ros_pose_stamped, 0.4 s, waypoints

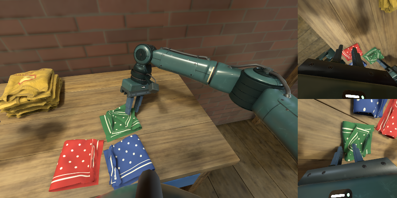R 463 64 855, -26 26 -93, -64 67 37, 30. L 281 348 1000, 7 -5 -100, 83 -55 9, 29. Base. Head 0 42. Camera 113 0 1226, 74 0 -67, 0 -100 0
right_pose: {position: {x: 0.4633, y: 0.0643, z: 0.8553}, orientation: {x: 0.367, y: -0.911, z: -0.174, w: 0.075}}
right_gripper: {position: 0.0301}
left_pose: {position: {x: 0.2811, y: 0.3476, z: 1.0003}, orientation: {x: 0.879, y: 0.475, z: 0.020, w: 0.040}}
left_gripper: {position: 0.0285}
base: {forward: 0.0000, left: 0.0000, turn_left: 0.000}
head: {pan: 0.001, tilt: 0.733}

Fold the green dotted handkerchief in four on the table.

right_pose: {position: {x: 0.4632, y: 0.0643, z: 0.8630}, orientation: {x: 0.367, y: -0.911, z: -0.175, w: 0.075}}
head: {pan: 0.001, tilt: 0.736}
